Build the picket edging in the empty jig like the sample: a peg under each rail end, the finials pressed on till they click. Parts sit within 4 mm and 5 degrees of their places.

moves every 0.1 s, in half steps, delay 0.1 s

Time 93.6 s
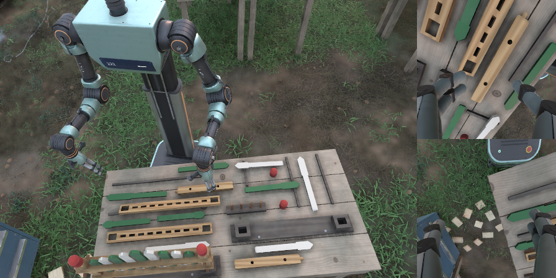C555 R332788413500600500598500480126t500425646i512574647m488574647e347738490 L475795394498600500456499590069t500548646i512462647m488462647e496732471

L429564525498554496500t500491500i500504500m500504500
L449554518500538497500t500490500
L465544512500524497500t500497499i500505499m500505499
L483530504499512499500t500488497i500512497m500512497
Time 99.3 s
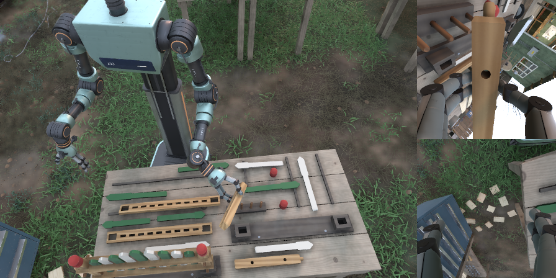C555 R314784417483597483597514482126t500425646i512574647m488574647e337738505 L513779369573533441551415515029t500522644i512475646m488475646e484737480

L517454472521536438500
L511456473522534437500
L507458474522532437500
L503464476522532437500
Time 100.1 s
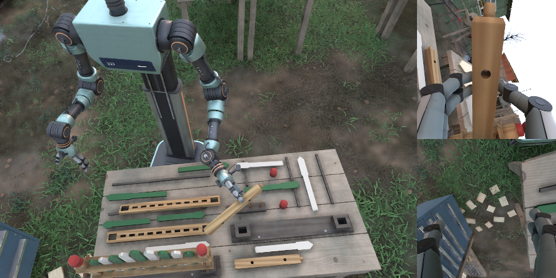C555 R314784417483597483597514482126t500425646i512574647m488574647e337738505 L515763357550498414459411479029t500522644i512475646m488475646e496733480

L495484479521528435500
L496490480521526435500
L498494482522526434500
L502498483522526434500
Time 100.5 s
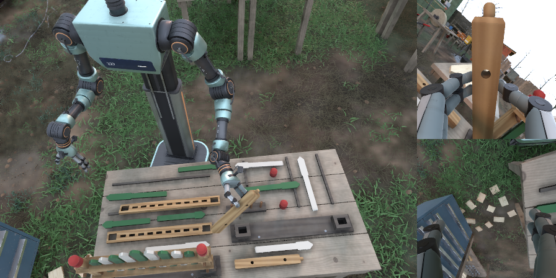C555 R314784417483597483597514482126t500425646i512574647m488574647e337738505 L514761352529493405419445479029t500522644i512475646m488475646e503730479

L506502484521524435500
L511506485517520445500
L513508482515516454500
L511508485510510468500
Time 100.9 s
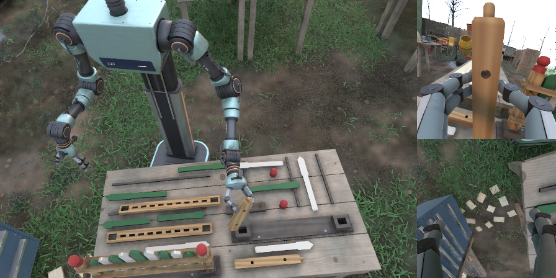C555 R315784417483597483597514482126t500425646i512574647m488574647e337738505 L515762348511498401401487489029t500522644i512475646m488475646e509726476

L507508490505506480500
L503506494
hold
hold
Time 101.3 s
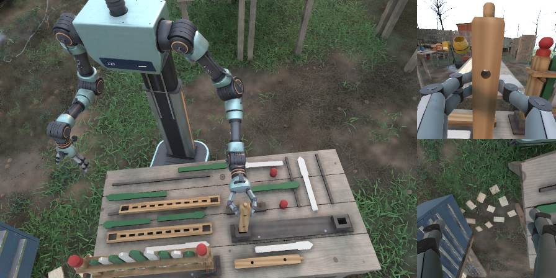C555 R314784417483597483597514482126t500425646i512574647m488574647e337738505 L517764345507500400400500493029t500522644i512475646m488475646e509726474

hold
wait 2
R499498504 L497496503
hold
hold
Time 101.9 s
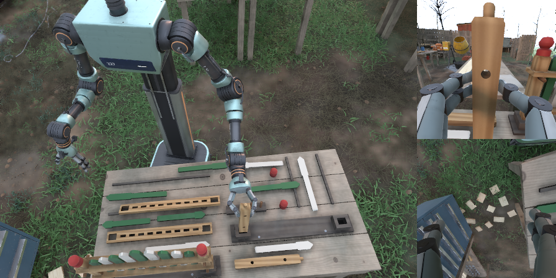C555 R315784418483597483597514482126t500425646i512574647m488574647e337738506 L517764345507500400400500493029t500522644i512475646m488475646e509726474

hold
L499504504501498499500
L496512504500496497500
L497518503499496499500
L497520503
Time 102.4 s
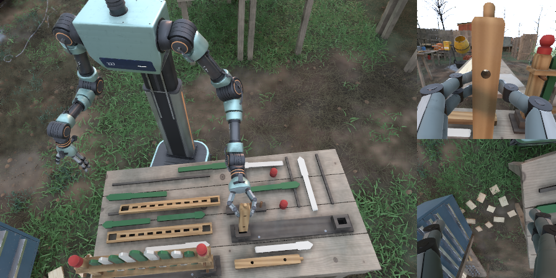C555 R315784418483597483597514482126t500425646i512574647m488574647e337738506 L516766346509500400400501491029t500522644i512475646m488475646e507727473

L500518503
L500518503
L500522503
L499528504
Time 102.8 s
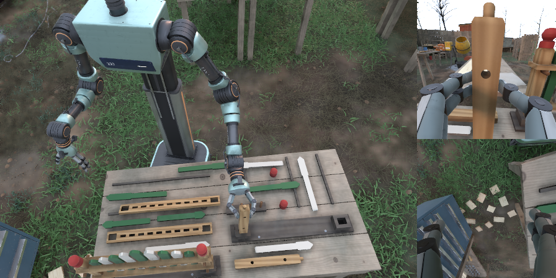C555 R314784418483597483597514482126t500425646i512574647m488574647e337738506 L516771346509500400400501491029t500522644i512475646m488475646e504729471

L499530501
L499526501
L499518501
L500510503
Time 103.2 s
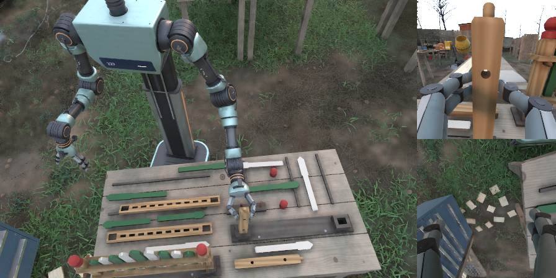C555 R314784418483597483597514482126t500425646i512574647m488574647e337738506 L516777346509500400400501491029t500522644i512475646m488475646e500730467

L500504503
hold
hold
R499500501
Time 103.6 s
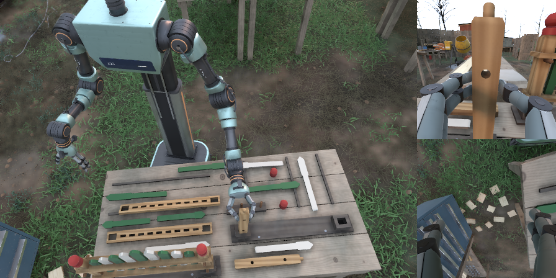C555 R314784418483597483597514482126t500425646i512574647m488574647e337738506 L516778346509500400400501491029t500522644i512475646m488475646e500730467

Lt500480492i500518494m500518494
Lt500493498i500506499m500506499
Lt500501500i500499500m500499500
Lt500502500i500498500m500498500
Lt500503500i500497500m500497500
Lt500503500i500496500m500496500
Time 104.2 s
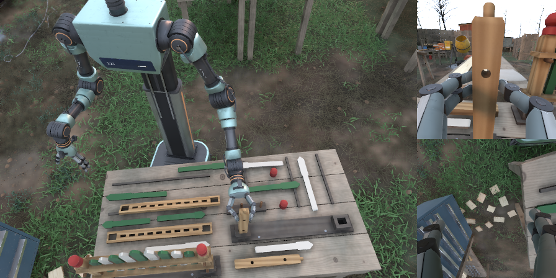C555 R314784418483597483597514482126t500425646i512574647m488574647e337738506 L516778346509500400400501491034t500524645i512473647m488473647e500730467

Lt500507500i500495500m500495500
hold
Li500498500
Lt500502501
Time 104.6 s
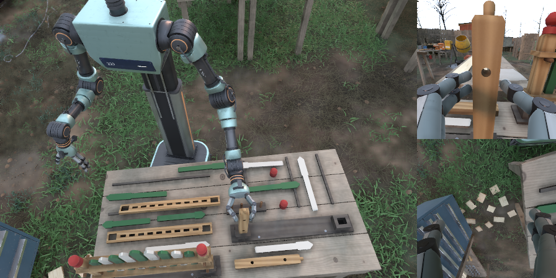C555 R314784418483597483597514482126t500425646i512574647m488574647e337738506 L516779346509500400400501491046t500531645i512468647m488469647e500730467

hold
L498496509
L497494516t500501500
L497494527
L498494536
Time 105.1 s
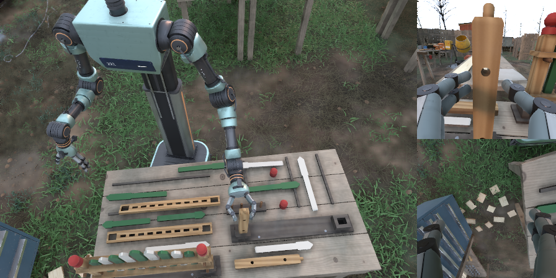C555 R314784418483597483597514482126t500425646i512574647m488574647e337738506 L516778348509500400400501491048t500533646i512468647m488468647e501730470

L498494547500498503500
L501494552502494507500
L514498553502484518500
L529502545502474531500
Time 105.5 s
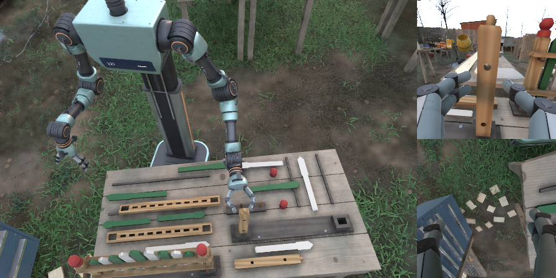C555 R314784418483597483597514482126t500425646i512574647m488574647e337738506 L516778357513502401401497487048t500533646i512468647m488468647e504729480

L537506534502470540500
L538506524503468541500
L538506518504468544500
L535506512504468544500
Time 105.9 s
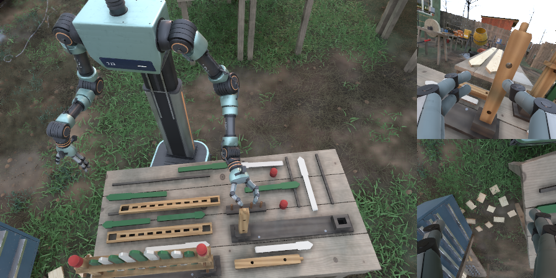C555 R314784418483597483597514482126t500425646i512574647m488574647e337738505 L524779364532511406410471466048t500533646i512468647m488468647e506728485

L533508511504468544500
L530510508504468544500
L529512507504470544500
L526512504505470545500
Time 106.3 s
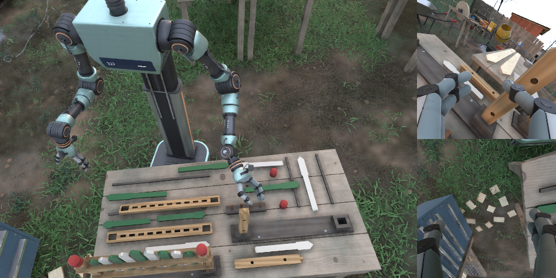C555 R314784418483597483597514482126t500425646i512574647m488574647e337738505 L531781365545523414430450449048t500533646i512468647m488468647e507727484

L526514504506470544500
L523516505509470543500
L520518507514470545500
L516518509516470544500
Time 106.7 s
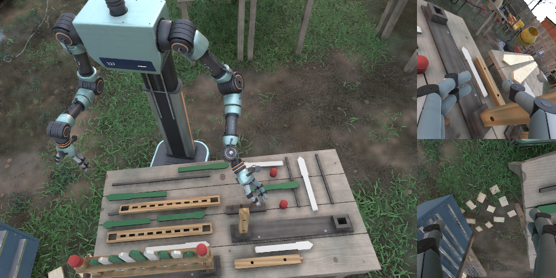C555 R314784418483597483597514482126t500425646i512574647m488574647e337738505 L537786366552546428465434433048t500533646i512468647m488468647e512724479

L516518512519470544500
L515518516522470544500
L514516523526470543500
L513512528530470544500
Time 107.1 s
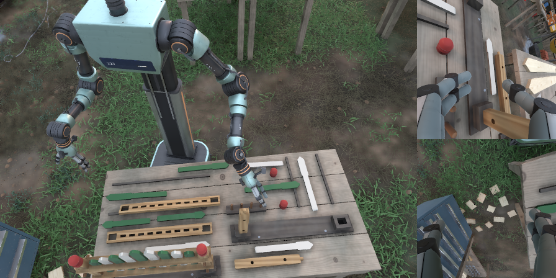C555 R314784418483597483597514482126t500425646i512574647m488574647e337738506 L540791369547571448501440420048t500533646i512468647m488468647e518720473

L510504533535470545500
L509494538535470545500
L508482542536470546500
L506472544535472545500
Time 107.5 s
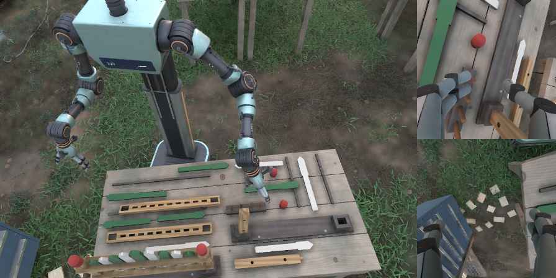C555 R314784418483597483597514482126t500425646i512574647m488574647e337738506 L543792377530592476535466413048t500533646i512468647m488468647e525712466

L502464537529478540500
L499464528523482531500
L497468521517486523500
L497476516511492518500
